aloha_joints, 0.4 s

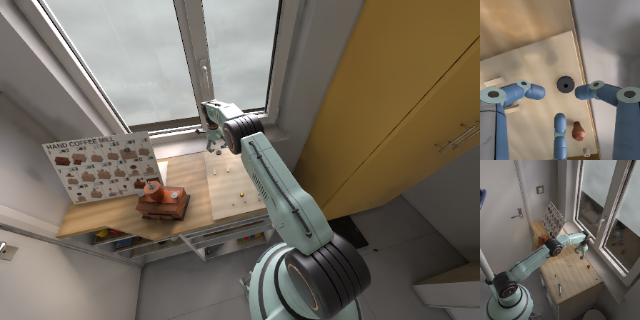R joints 2 67 42 0 68 59, 685 -29 67, -2 0 -100, 48 -88 -1, 46, tips 0 -31 133, 27 15 132, -26 15 132. Torso joints 314. Base. Camera 37 172 733, 57 -31 -76, -48 -88 0
[0.043, 1.161, 0.726, 0.006, 1.192, 1.028, 0.32, 0.000, -0.031, 0.133, 0.027, 0.015, 0.132, -0.026, 0.015, 0.132, 0.314, 0.000, 0.000, 0.000]

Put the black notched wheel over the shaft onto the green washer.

[0.057, 1.225, 0.643, 0.004, 1.204, 1.014, 0.32, 0.000, -0.030, 0.133, 0.027, 0.015, 0.132, -0.026, 0.015, 0.132, 0.315, 0.000, 0.000, 0.000]
